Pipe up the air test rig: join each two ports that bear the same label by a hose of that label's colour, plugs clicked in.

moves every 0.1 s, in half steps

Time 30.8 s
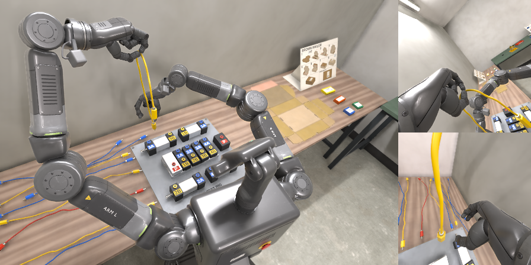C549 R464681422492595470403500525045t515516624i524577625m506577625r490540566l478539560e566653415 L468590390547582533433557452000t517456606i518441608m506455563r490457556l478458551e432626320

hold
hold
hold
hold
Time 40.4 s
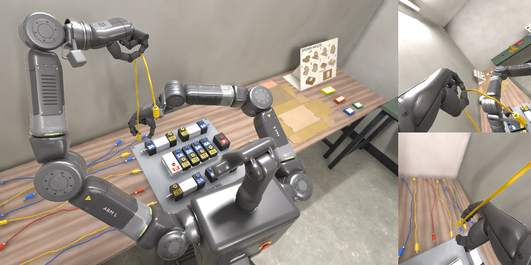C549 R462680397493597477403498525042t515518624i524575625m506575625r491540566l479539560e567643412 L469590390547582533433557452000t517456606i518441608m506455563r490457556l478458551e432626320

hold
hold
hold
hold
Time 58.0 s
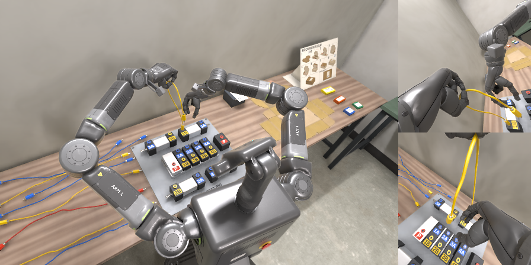C549 R509694442494594467434521572030t515524625i524570626m506570626r490541566l478539560e605648420 L486656446529588538447548431000t517456606i518441608m506455563r490457556l478458551e430642341

hold
hold
hold
hold
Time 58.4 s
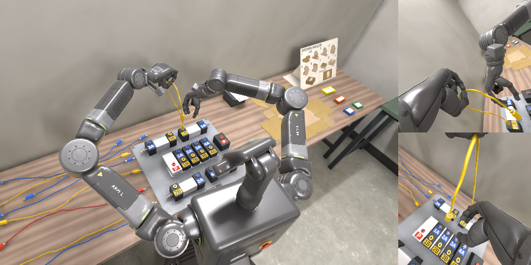C549 R509694442494594467434521572030t515524625i524570626m506570626r490541566l478539560e605648420 L486656446529588538447548431000t517456606i518441608m506455563r490457556l478458551e430642341

hold
hold
hold
hold
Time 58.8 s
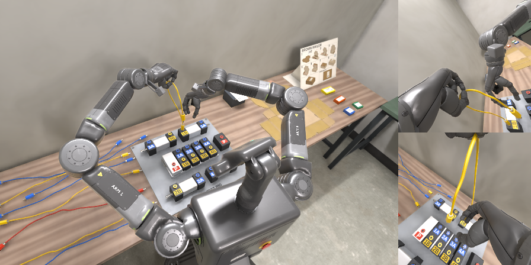C549 R509694442494594467434521572030t515524625i524570626m506570626r490541566l478539560e605648420 L486656446529588538447548431000t517456606i518441608m506455563r490457556l478458551e430642341

hold
hold
hold
hold
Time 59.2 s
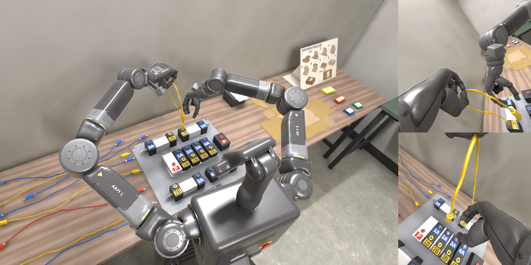C549 R509694442494594467434521572030t515524625i524570626m506570626r490541566l478539560e605648420 L486656446529588538447548431000t517456606i518441608m506455563r490457556l478458551e430642341

hold
hold
hold
hold
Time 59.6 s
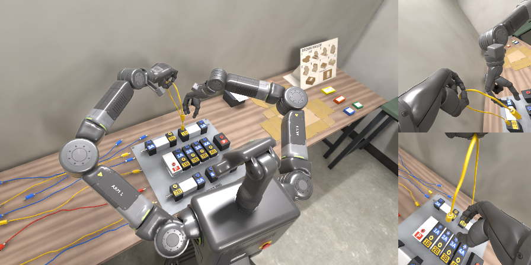C549 R509694442494594467434521572030t515524625i524570626m506570626r490541566l478539560e605648420 L486656446529588538447548431000t517456606i518441608m506455563r490457556l478458551e430642341

hold
hold
hold
hold
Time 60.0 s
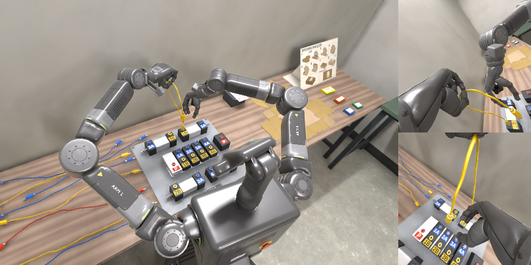C549 R509694442494594467434521572030t515524625i524570626m506570626r490541566l478539560e605648420 L486656446529588538447548431000t517456606i518441608m506455563r490457556l478458551e430642341

hold
hold
hold
hold
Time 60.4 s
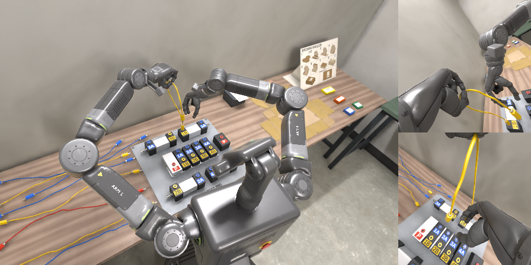C549 R509694442494594467434521572030t515524625i524570626m506570626r490541566l478539560e605648420 L486656446529588538447548431000t517456606i518441608m506455563r490457556l478458551e430642341

hold
hold
hold
hold
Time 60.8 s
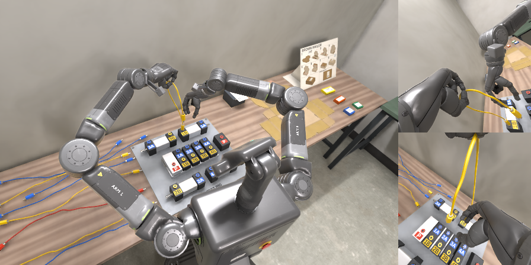C549 R509694442494594467434521572030t515524625i524570626m506570626r490541566l478539560e605648420 L486656446529588538447548431000t517456606i518441608m506455563r490457556l478458551e430642341

hold
R491496490499500502500t500499500i500501500
R479492482498500506500
R469490474497500508500
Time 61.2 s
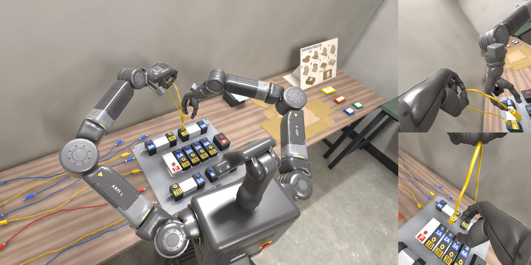C549 R506693439491594466434520572031t515524625i524570626m506570626r490541566l478539560e604648420 L486656446529588538447548431000t517456606i518441608m506455563r490457556l478458551e430642341

R467490474497502509500
R471490475499502510500
R481492483e492492497
R491494490499500504500
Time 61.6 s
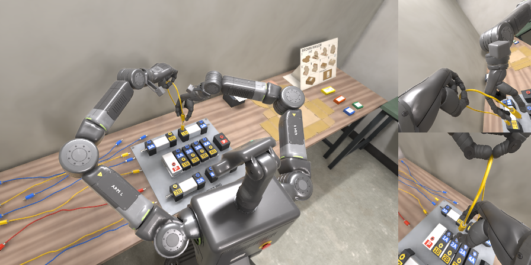C549 R500691435486593465434518573032t515523625i524570626m506570626r490541566l478539560e602648420 L486656446529588538447548431000t517456606i518441608m506455563r490457556l478458551e430642341

hold
hold
hold
hold
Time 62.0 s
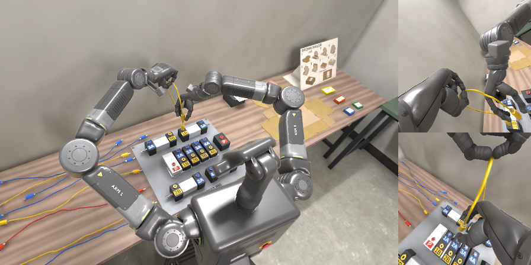C549 R500691435486592464433518572032t515523625i524570626m506570626r490541566l478539560e602647420 L486656446529588538447548431000t517456606i518441608m506455563r490457556l478458551e430642341

hold
R503500497
hold
R503500499
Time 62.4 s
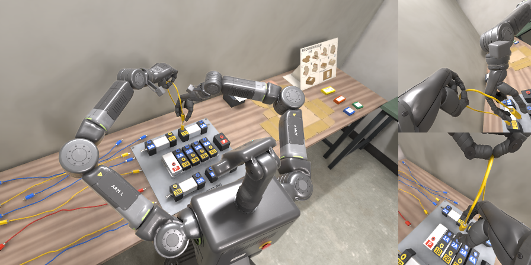C549 R501692435486592464433518572032t515523625i524570626m506570626r490541566l478539560e602648420 L486656446529588538447548431000t517456606i518441608m506455563r490457556l478458551e430642341

hold
hold
Rt500504500i500495500m500496500
R503496499t500506500i500493500m500494500
Rt500506500i500493500m500494500
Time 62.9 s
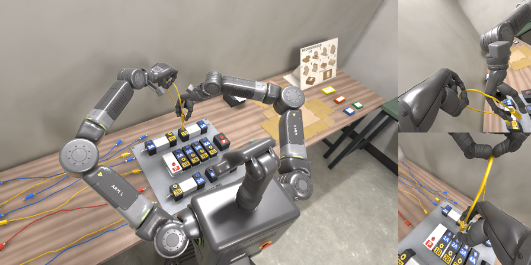C549 R501692435486592464433518572025t515527625i524566626m506566626r490541566l478539560e602648420 L486656446529588538447548431000t517456606i518441608m506455563r490457556l478458551e430642341

Rt500506500i500493500m500494500
Rt500505500i500493500m500494500
Rt500505499i500493499m500494499
Rt500506499i500493499m500494499
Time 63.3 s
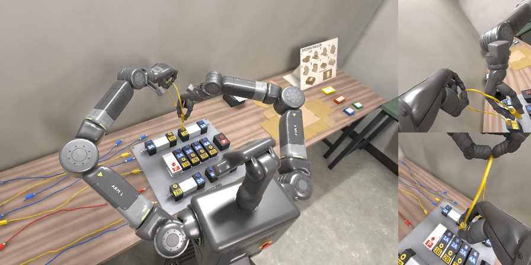C549 R501692435486592464433518572012t515532625i524559626m506559626r490541566l478539560e602648420 L486656446529588538447548431000t517456606i518441608m506455563r490457556l478458551e430642341

Rt500502499i499497499m500499499
Rt501510497i498495498m500496498r500500499l501500499
Rt502519493i497491496m500492496r500500497l501500497
Rt503525491i498488495m500489495
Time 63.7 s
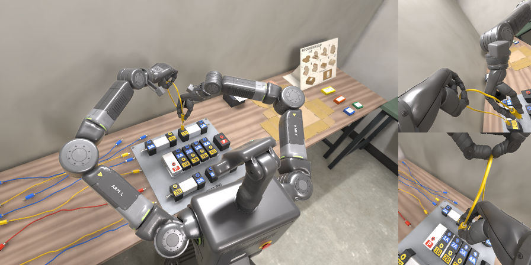C549 R501692435486592464433518572010t515533624i524557626m506558625r490541565l479539559e602648420 L486656446529588538447548431000t517456606i518441608m506455563r490457556l478458551e430642341

Rt503523492r500500497l501500497
Rt503522492r500500497l501501497
Rt502515495i497491497m499492496
Rr499500497l500500498
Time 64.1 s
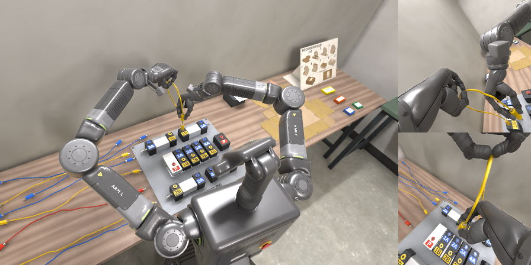C549 R501692435486592464433518572008t515534624i525557626m507558625r491540561l479540555e602648420 L486656446529588538447548431000t517456606i518441608m506455563r490457556l478458551e430642341

Rl500500498
Rt503515495r500501497l500500498 L501498496
R505500487504494501500 L501504484499502502500
R505504472508488503500r500501498l500501499 L503510467497506503500
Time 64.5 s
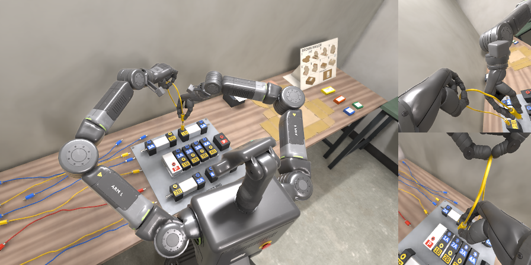C549 R501692434486592465432517572009t515534624i524558626m506558625r490541558l479540552e603648420 L486657445529588538446548431000t517456606i518441608m506455563r490457556l478458551e430642340

R508506458513484505500 L503518448496512505500
R510510448517480506500 L504524434495516507500
R510514442520476505500m499493497r500501499l500501499 L504534427495516507500
R510522440520474505500e520500496 L504542427493518508500
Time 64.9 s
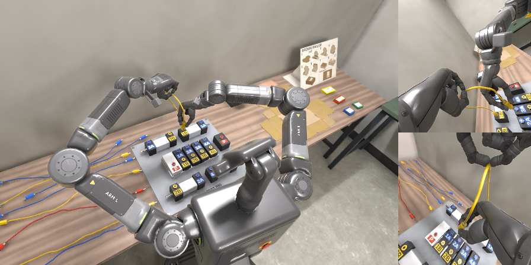C549 R503695425487596474422507563009t515534624i524558626m506558625r490542557l478541552e607648419 L487662432529590533438544435000t517456606i518441608m506455563r490457556l478458551e425645333

R508538446518478504500e517506500 L502562433492520510500
R508554458513482505500e511516504 L499578441492520510500
R506568470509486503500e504524508 L498592451492522510500e483524481
R505574479506490502500 L495598458492522510500e489520490
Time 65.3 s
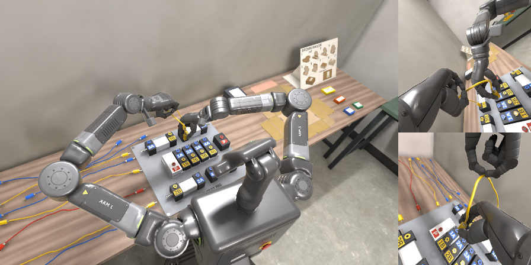C549 R504705416487598482414498551009t515534624i524558626m506557625r490542556l478541551e610651420 L487678419526593524426536443000t517456606i518441608m506455563r490457556l478458551e420650328

R505578487 L495600466492524510500e494518500
R503578492502498501500 L495602473492524512500e497520509
R501578496 L493600477492522512500e499520515
R503574499 L495596477492522510500e500520517
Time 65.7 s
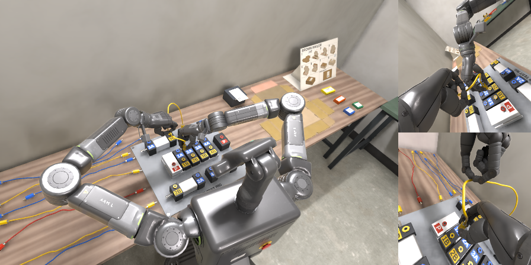C549 R504723415487598484413497549009t515534624i524558626m506557625r490542556l478541551e608659423 L485700413522596514415526455000t517456606i518441608m506455563r490457556l478458551e419655328

R503562499 L496580482493518508500
R503550499 L497566484495514507500e503512516
R501538498t502516495i498489496r499501499 L498550489495510507500e504502512
R501528498 L499538491496508505500e506504515
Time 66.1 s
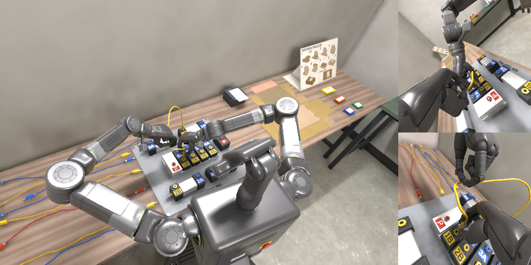C549 R504734415487598483413497549009t515534624i524558626m506557625r490542556l478541551e607666424 L484715409519598508409520463000t517456606i518441608m506455563r490457556l478458551e420657331

R503514499t502517494m500493497 L499520496e502504507
R503504499t502518494i497489496
L501496498502500501500
Rt502519493m500492496
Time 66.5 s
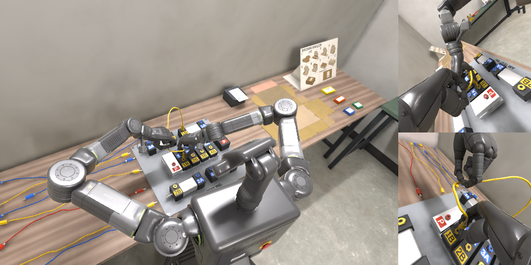C549 R504736414487598484413497549008t515534624i524558626m506557625r490543556l478542551e607667424 L484718409518598507408519465000t517456606i518441608m506455563r490457556l478458551e420658332

Ri497488495
R502500501499500502500
R502504501497500503500t503518494
R503508499t503515495i498490496m500494497
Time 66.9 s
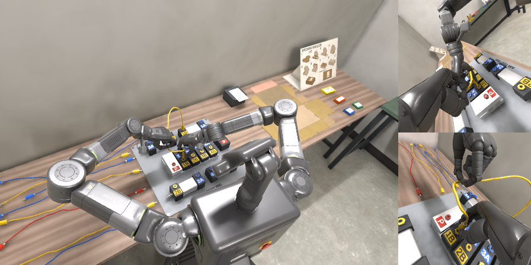C549 R504737415486598483413497549008t514534624i523558626m506557625r490543556l478542551e607668424 L483718409518598507408519465000t517456606i518441608m506455563r490457556l478458551e420658332

R503510499
R503510499t502515495
R503512499
R503508499
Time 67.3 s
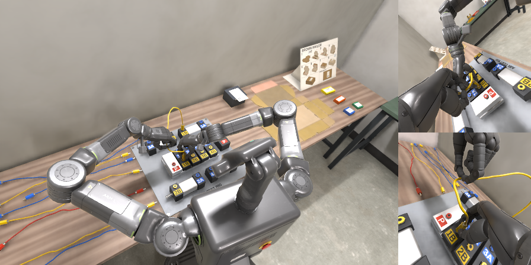C549 R504739415486597482413496549009t515534624i523558626m506557625r490543556l478542551e607670425 L483718409518598507408519465000t517456606i518441608m506455563r490457556l478458551e420658332

Rt502517494i498489496m500493497
Rt502520493i498488496m500492497
Rt502522492i498487495m500491496
hold
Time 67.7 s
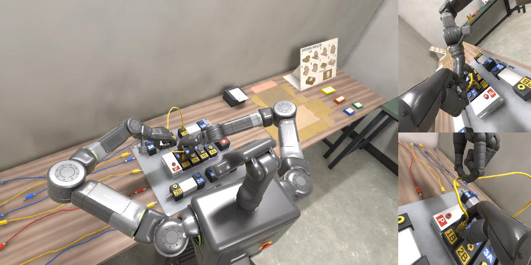C549 R504740415486597482413496549008t515534624i524558626m506557625r490543556l478542551e607670425 L483718409518598507408519465000t517456606i518441608m506455563r490457556l478458551e420658332

R503508497 Lt501498500i501504500m500500501r500501501l500500501
R505514498t503522492 Lt499515510i499490509m500501505r500501502l501502503
R505518498 Lt496528512i497479511m500502508r500503506l501503505
R505520498 L503498499t496531510i497473509m500500506r500502506l500501504
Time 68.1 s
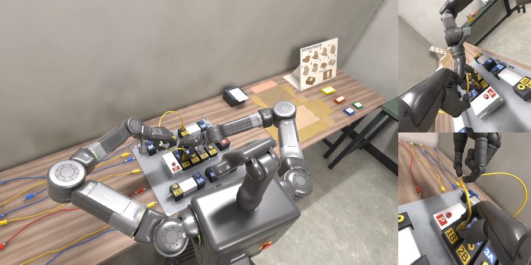C549 R505741415485597482413496549008t515534624i525557625m507558625r490543556l478542551e608671425 L484718409518598507408519465010t516469615i517431617m506457568r490459559l479460554e420658332

R506524496 Lt497525505i498481504m500500506l500500503
R506528496 Lm500500504r500500502l500500502
R505522498 Lt499506501r500500502
Rm499490495 Lr500500502l500500502
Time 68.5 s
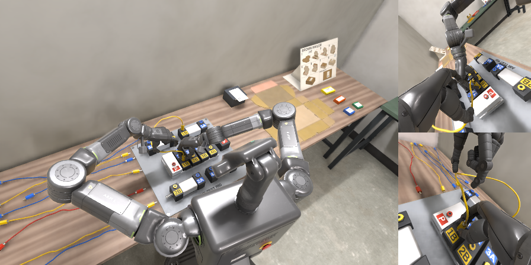C549 R505742415485597482413495549008t515535624i525558626m507558625r490543556l478542551e608673425 L484718409518598507408519465044t513493620i515413621m506457574r490460564l478461557e420658332

R505522498 Lr500500502
Lr500500502l501500502
Lt502500499
hold
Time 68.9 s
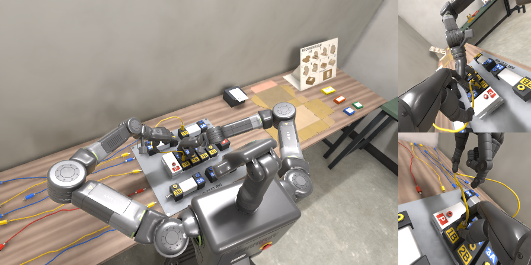C549 R505742415485597482413495549008t515535624i525558625m507558625r490543556l478542551e608673425 L484718409518598507408519465044t513494620i515413621m506457574r490460566l479461560e420658332

hold
R505514498
R503506499
R501500498
